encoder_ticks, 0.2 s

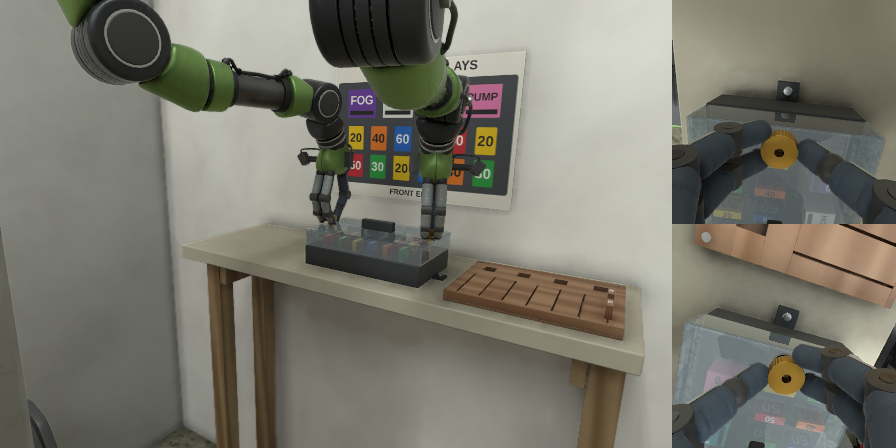R joints -11 14 73 9 -52 165, 595 -111 939, -6 -2 -100, -92 -38 7, 17, tips 0 -18 144, 12 14 146, -12 17 147. L joints -14 14 73 -11 -52 -162, 596 108 939, -6 0 -100, 100 0 -6, 17, tips 0 17 144, 12 -17 146, -12 -17 147. Torso joints 834. Base. Camera -151 -390 1118, 82 53 -22, 55 -84 1
1925,2211,2878,2149,1456,3927,17,0,-18,144,12,14,146,-12,17,147,1890,2213,2874,1927,1460,202,17,0,17,144,12,-17,146,-12,-17,147,834,0,0,2048

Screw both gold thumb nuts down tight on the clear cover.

1926,2211,2881,2169,1449,3883,22,0,-21,144,12,18,146,-12,21,147,1886,2215,2875,1897,1447,255,22,0,19,144,12,-20,145,-12,-19,146,834,0,0,2048
